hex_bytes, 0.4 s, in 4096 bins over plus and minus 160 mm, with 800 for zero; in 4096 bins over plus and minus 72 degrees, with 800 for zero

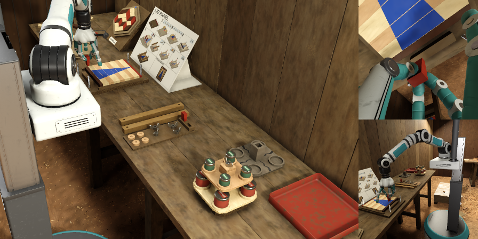R -393 902 1832, 0 100 0, -86 0 -51, 11, tips 0 -14 146, 89 -29 145, 8 11 146, -8 11 146, -89 -29 145. Base. Camera 1827, 3 56 83, 100 -5 0

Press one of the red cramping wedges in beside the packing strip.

7FB7FB92382380C809FFF8008008008008008008008008007F17F2800800800800800800800
